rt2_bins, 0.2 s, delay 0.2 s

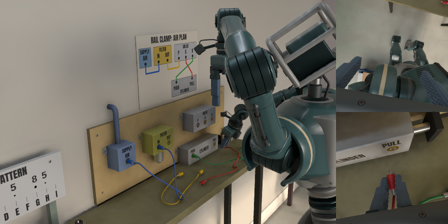R 557 -373 51, 45 0 -89, 0 -100 0, 14. L 200 208 456, 0 0 -100, 0 -100 0, 110. Base. Camera -281 1034 677, 62 -73 -27, -77 -64 -3

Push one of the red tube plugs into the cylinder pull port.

0 128 127 128 128 128 128 255 128 128 128 128 128 128 0 128 128 128
